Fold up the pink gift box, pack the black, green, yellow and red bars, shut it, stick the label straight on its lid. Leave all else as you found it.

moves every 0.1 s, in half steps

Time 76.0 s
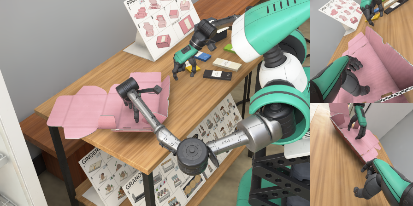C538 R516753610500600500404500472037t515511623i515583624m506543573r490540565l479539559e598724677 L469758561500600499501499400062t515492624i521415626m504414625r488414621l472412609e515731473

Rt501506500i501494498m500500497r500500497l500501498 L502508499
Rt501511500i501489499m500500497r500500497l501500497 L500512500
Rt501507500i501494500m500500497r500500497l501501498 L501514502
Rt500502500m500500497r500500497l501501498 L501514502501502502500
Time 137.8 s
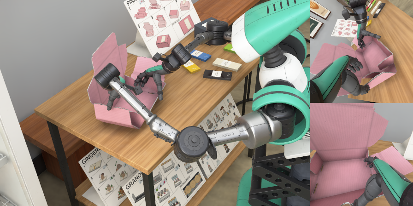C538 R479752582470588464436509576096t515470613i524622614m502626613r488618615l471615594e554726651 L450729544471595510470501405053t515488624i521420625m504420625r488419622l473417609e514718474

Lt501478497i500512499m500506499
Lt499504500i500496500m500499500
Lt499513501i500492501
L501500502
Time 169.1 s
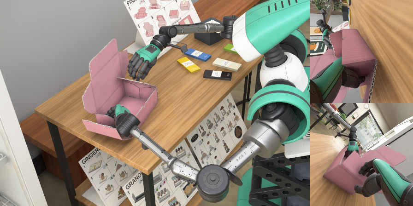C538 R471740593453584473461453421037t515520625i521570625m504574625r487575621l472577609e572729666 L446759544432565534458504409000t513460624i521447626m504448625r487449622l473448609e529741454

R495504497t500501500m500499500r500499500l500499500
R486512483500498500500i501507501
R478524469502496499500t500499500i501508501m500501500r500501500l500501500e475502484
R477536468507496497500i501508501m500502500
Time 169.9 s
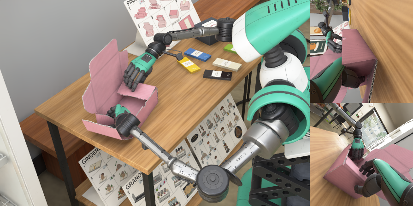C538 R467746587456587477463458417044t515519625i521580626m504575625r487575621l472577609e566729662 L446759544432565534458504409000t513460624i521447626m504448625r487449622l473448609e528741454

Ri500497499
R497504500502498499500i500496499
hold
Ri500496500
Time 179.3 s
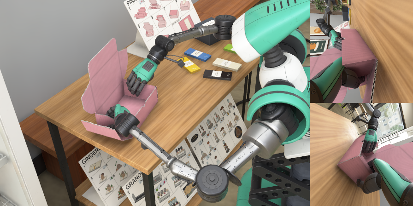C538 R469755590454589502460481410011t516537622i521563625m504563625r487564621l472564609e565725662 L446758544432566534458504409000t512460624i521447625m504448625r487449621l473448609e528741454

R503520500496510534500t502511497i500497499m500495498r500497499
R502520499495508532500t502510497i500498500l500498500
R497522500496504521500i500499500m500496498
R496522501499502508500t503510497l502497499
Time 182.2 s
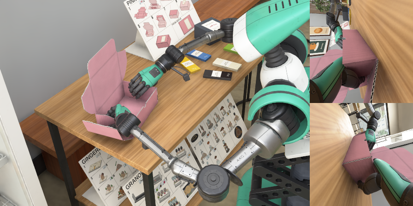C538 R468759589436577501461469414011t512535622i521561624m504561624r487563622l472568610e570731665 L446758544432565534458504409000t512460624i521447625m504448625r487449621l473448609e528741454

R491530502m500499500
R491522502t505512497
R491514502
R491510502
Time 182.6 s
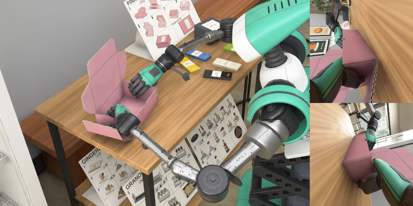C538 R468758589436577502461470413009t513536622i521559623m504560624r487563621l472568610e570731665 L446758544432565534458504409000t512460624i521446625m504448625r487449621l473448609e528742454

R493506501
R496506501
R496504501
Rt503512496i500498500m500498499
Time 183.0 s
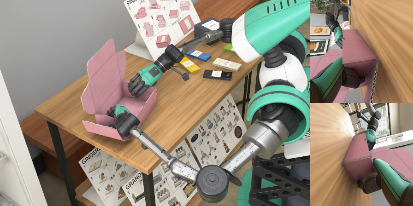C538 R468758589436577503461471413008t514536623i521559623m504560624r487563621l473568610e570731665 L446758544432565534458504409000t512460624i521446625m504448625r487449621l473448609e528741454

hold
Rt503513496
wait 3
R497504500
hold
R497502500
Rt501506498m500499500r500499500l500499500
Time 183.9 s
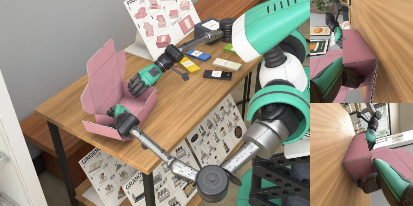C538 R468758589436577503461471413007t514536623i521557623m504560624r487563621l473568610e570731665 L446758544432565534458504409000t512460624i521446625m504448625r487449621l473448609e528741454

Rt499500500m500499500r500499500l499500500
Rt500499500i500501500m500501500r500501500l500501500 Li499513495
R498502501t500499500i500502500m500502500r500502500l500502500
R498502501t500499500i500503500m500503500r500503500l500503500
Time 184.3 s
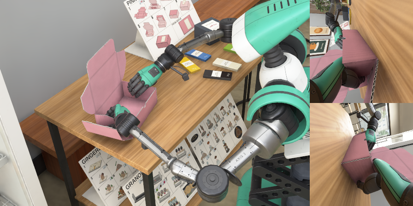C538 R467758589436576503461470413011t514534623i521559623m504561624r487565622l473569610e570731665 L446758544432565534458504409000t512460624i521446626m504448625r487449621l473448609e528741454

R498502501l500502500
Rl500499500
Rm500500499l500499500
hold
Rr500499500
Ri500499500m500499500
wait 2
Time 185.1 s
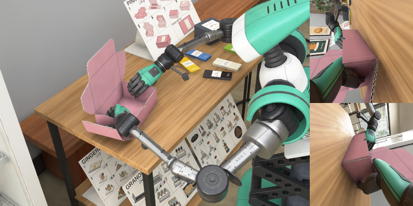C538 R467758589435576503461470413014t514533623i521561624m504563624r487566622l473570610e570731665 L446758544432565534458504409000t512460624i521446626m504448625r487449621l473448609e528741454

R500502497504498486500r500500499
R502500496507496474500t500499500r500501499l500501500
R502498493508494468500r500501500
R505498493507492467500m500501500 L500504500
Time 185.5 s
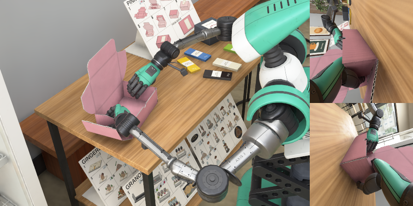C538 R468758589448585505459480411015t513532623i521561624m504563624r487567621l473571610e566727662 L446758544432565534458504409000t512460624i521447626m504448625r487449621l473448609e528741454

R505498493507492467500i500500499m500501500
R501498494508494468500t501501499
R496498495508498468500
R495500497507500467500
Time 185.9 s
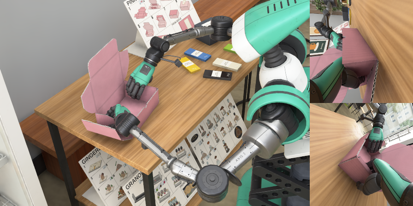C538 R469758588470595508460495408018t514530623i521562623m504564624r487567621l473571610e558723656 L446758544432565534458504409000t512460624i521447625m504448625r487449622l473448609e528741454

R495502497507500467500i500499500
R495500497506498469500t501503499e465478459
R498500497503500482500
R499500498t501504499i500498500
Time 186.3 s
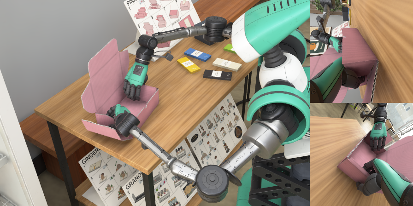C538 R469758587489599511461506408018t514530623i521562623m504564624r487567621l473571610e551720649 L446758544432565534458504409000t512460624i521447625m504448625r487449622l473448609e528741454

R500500500500500500500t501505499
hold
Rt500505499
Rt501498501i500505502m500500501r500498500l499498499
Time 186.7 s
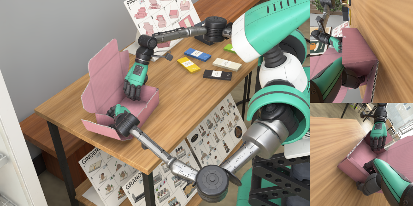C538 R469758587490599512461507408017t514530623i521561623m504564624r487567621l473571610e551720649 L446758544432565534458504409000t512460624i521447625m504448625r487449622l473448609e528741454

Rt502503500i500503501m500501501r500494500l499493499
Rt503516495i500495498m500497499
Rt503528489i500485495m500493497
Rt503529488i499485495
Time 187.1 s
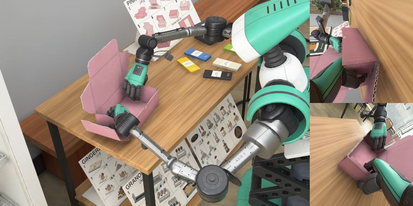C538 R469759588490599512461507408008t516537621i521559623m504561623r487561621l472564609e551720649 L446758544432565534458504409000t512461624i521447626m504448625r487449621l473448609e528741454

Ri499487495m500494498r500498500l500497500
Rt502521491i499486495
Rt502521491i500485495m500495499r500498500l500497500 Lr500501500l499500500
Rt502523490i500485495m501494499r500498500l500498500
Rt502524489i500484494m501493498r500497500l500497500
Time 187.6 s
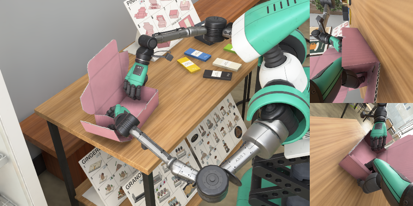C538 R469759588490599512461507408004t515539622i521558624m504558623r487559621l472561609e551720649 L446758544432565534458504409000t512461624i521447626m504448625r487450621l473448609e528741454

Ri499483493m501493497r500497500
Rt502526488i499482493m500492497r500497500l500497500
Rr501495498
hold
R500500500494500502500
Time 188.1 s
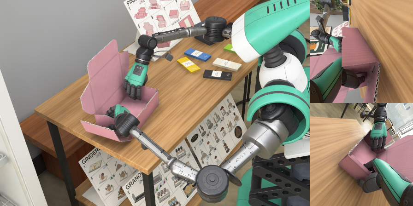C538 R469758587490599511461507408004t516538623i523557624m504557624r488556621l472557609e551720649 L446758544432565534458504409000t512461624i521447626m504448625r487450622l472448609e528741454

R502498503487500506500
R502496506483498508500
R502496506483498508500
R502496506483500508500
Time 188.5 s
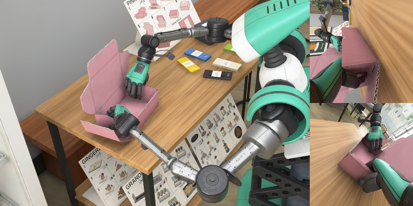C538 R469758588485599501461495408003t516539623i524557625m504557624r488557621l472557609e555723653 L446758544432565534458504409000t512461624i521447626m504448625r487450622l472448609e528741454

R504496505483500508500
R502498506483500508500i496483492l501498500
R501498504483500508500
R501498504482502509500t501525488i498482491m500492495l502497499
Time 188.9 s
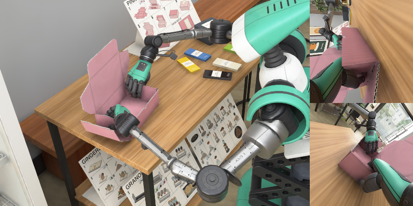C538 R470758588480597489462482409003t515539622i520558625m504558625r488558622l472559610e559728656 L446758544432565534458504409000t512461624i521447626m504448625r487450622l472448609e528741454

R502498506482502509500
R501498504
hold
hold
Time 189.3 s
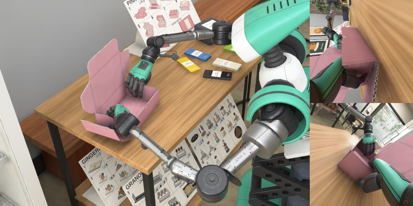C538 R470758589476596483463474411003t516539622i524557624m504557624r488557622l473560610e561730658 L446758544432565534458504409000t512461624i521447625m504448625r487449622l472448609e528741454

hold
hold
R500500500500504510500t499522490i496485493m501493496r500496498l502496499
R502506499505508522500t499520492i496486494
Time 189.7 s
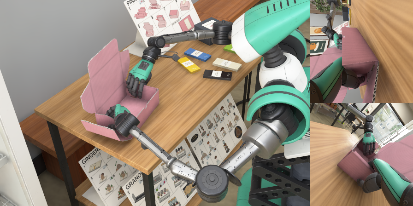C538 R470758589472595485462474411004t516539622i522557624m504557624r487558622l473560610e562730659 L446758544432565534458504409000t512461624i521447625m504448625r487449622l472448609e528741454

R505512496508512529500t498518493m501494497
R503514498509514531500t499517494i498487495
R503520498509514531500t499516494i499489495
R500524500511514532500m500494497r501495498
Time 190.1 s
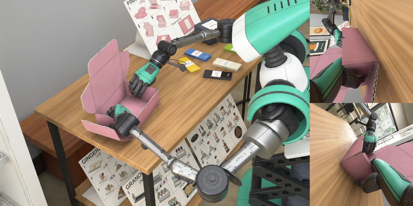C538 R470759588451587495460473412004t513537623i520555624m504557624r487559622l472563610e567730663 L446758544432565534458504409000t512461624i521447625m504448625r487449622l472448609e528741454

R498528501511514532500i500491496m500495497l503494498
R500530503511516530500t501517494i500493497r501495498
R498532504509512524500t504520493i500494498m500497499l500495499 Lt502482493i498513494m501504498r501502499
R494538505507506515500i500495498l499496499
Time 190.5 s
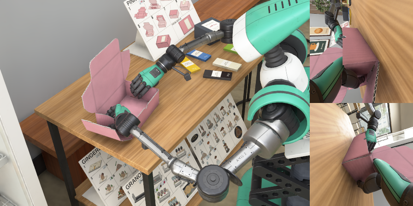C538 R470759588439579503458471414005t514536623i521554623m504557624r487560623l473565610e570732665 L446758544432565534458504409000t512461624i520447625m504448625r487449622l472448609e528741454

R492542506506504511500
Rl500494499 Li501512495
Rr500494498l500495499
Rt503520493
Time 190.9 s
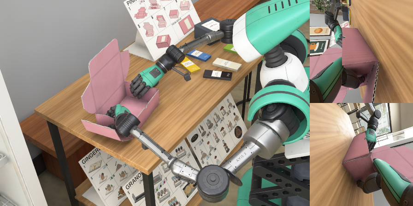C538 R470759588439579503458471414005t515536623i521555623m504558624r487560623l474566610e570732664 L446758544432565534458504409000t512461624i521447625m505448625r488449622l472448609e528742454

hold
Rl499495499
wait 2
R495542507t502518493i499495498
R495544507t502517494i499496499m500497499
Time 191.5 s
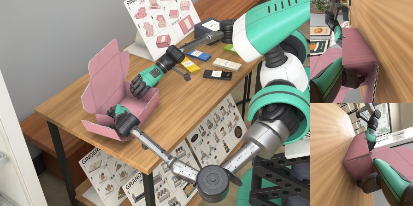C538 R470759588439579503458471414005t515536623i521555623m504558625r487561623l474566610e570732664 L446758544432565534458504409000t512461624i521447625m505448625r488449622l472448609e528742454

Rt502516495l499496499
R495546507i500496499
Rt502515495
R495546507i500497498l499497499
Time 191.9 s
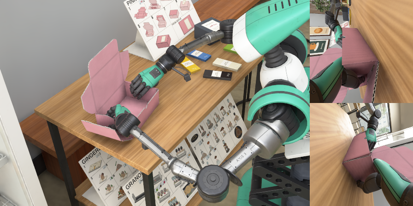C538 R470759588439579503457470414006t515536623i521555624m504558625r487561623l474566610e570732664 L446758544432565534458504409000t512461624i521447625m505448625r488449622l472448609e528742454

hold
R495546507i500497499r501494498 Lt503482493
Rl499498500
R495548507t502514495
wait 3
Rm500497499
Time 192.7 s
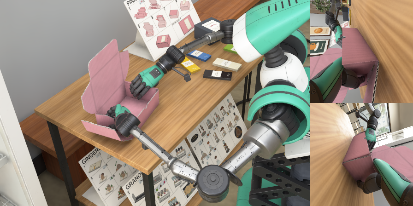C538 R470759588439579503457470415006t514536623i521555624m504558625r487561623l474567610e570733665 L446758544432565534458504409000t513461624i521447625m505448625r488449622l472448609e528742454

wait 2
R495542507512500511500t503520493i499494498m500496498
R497536505512498511500t504522492i499493497m500495497r501493497
R498530504512498511500
R499524506513498513500
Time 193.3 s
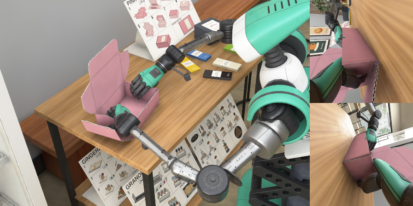C538 R470759588439579504458472414005t515537623i520555624m504558625r488561623l474567610e570732665 L446758544432565534458504409000t513461624i521447625m505448625r488449622l472448609e528742454

Rl499497499
R498526504
hold
hold
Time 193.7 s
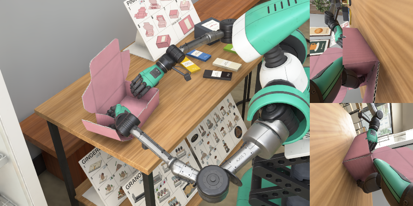C538 R470759588438579505459473413005t515537623i520555624m504558625r488561623l473566609e570732665 L446758544432565534458504409000t512461624i521447625m505448625r488449622l472448609e528741454

R514526504 L514506502
R528524506 L528508503
R536524507 L538506503
R537522508 L539508504
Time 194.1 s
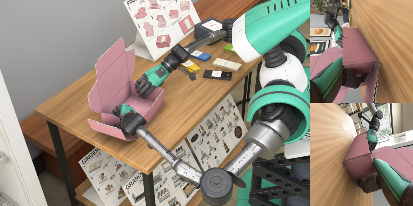C538 R475759588438578505459473413005t515537623i520555624m504558625r488561623l473566609e573732667 L451758544432565534458504409000t512461624i521447625m505448625r488449622l472448609e531741451

R537522508 L539508504
R533520507505500509500 L537508504
R521520507 L522508503
R507520505
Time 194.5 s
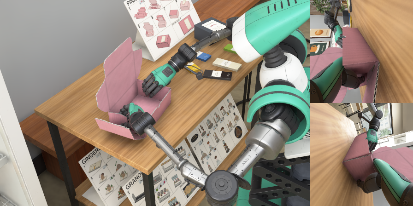C538 R482758589438578505459473413005t515537623i520556624m504558625r488561623l473566609e578732669 L458758545432565534458504409000t512461624i521447625m505448625r488449622l472448609e534740447

Lt504482493m500503498
hold
Rt503522491i500492497l499498500
R498518504t503523490i500491496
Rt502520492i500493497
R498516504t502515494i500495498m500497498r500494498
R498514504t501510497i500497499m500498499r500496498l500499500
R498512504t500504499i500499500m500499500r500499499
Rt499500500i500501500m500501500r500501500l500501500
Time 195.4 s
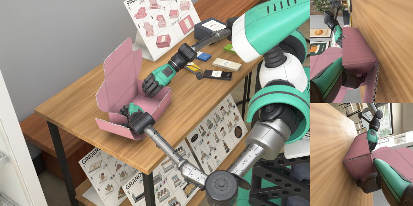C538 R482758589438578505459473413007t516536623i521556624m504559625r488561623l474566609e578732669 L458758545432565534458504409000t512461624i521447625m504448624r488449622l472448609e534740447

R500510503t499499500i500501500m500501500r500501500l499502500
Rt499501500i500500499m500500499l499500500
R501508504t499501499i499500500m500501500l500501500
R501508502504498502500t500499499i500502500m500503500r500502500l500502500
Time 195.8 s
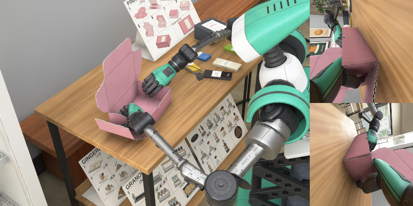C538 R482758589436577506460473413009t515534624i521557624m504560625r488562623l473567609e579732669 L458758545432566534458504409000t513461624i521447625m504448624r488449622l472448609e534740448

R498504501503498490500t500492500i500510501m500509501r501509499l500508500
R496502498501500476500t500495500i500505500m500504500r500504499l500502500
R495500497502500470500t500491501i500509501m500507500r500507499l500504500
R498496494501498469500t500496501i500504501m500503500r500502500l499500500e466476483
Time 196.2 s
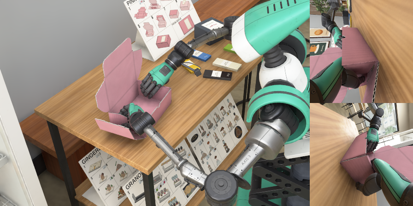C538 R481758589448585506457480412024t515527624i521565625m504567625r488569622l473572609e574730668 L458758545433566534458504409000t513461624i521447625m504448624r488449622l472448609e534740448

R498496494501500469500t500492501i500509501m500508501r500507500l499506500
R496496495501500469500t500498500i500504500m500502500r500501500l500501500
R498500494500498472500t500493500i500507500m500506500r500506500l500506500
R497500493498500476500t500498500i500502500m500501500r500501500l500500499
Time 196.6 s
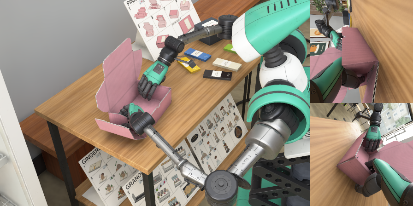C538 R482758588466594506454489412035t515522624i521572625m504572625r488573622l473576610e567726664 L458758545433566534458504409000t513461624i521447625m504448624r488449622l472448609e534740448

R497502493500500477500t500494500i500506500m500506500r500506500l500505500
R496504495501500479500t500498500i500502500m500502500r500502500l500501500
R496504495501500479500t500493500i500507500m500507500r500506500l500505500
R496504495500500477500t500498500i500502500m500502500r500501500l500501500
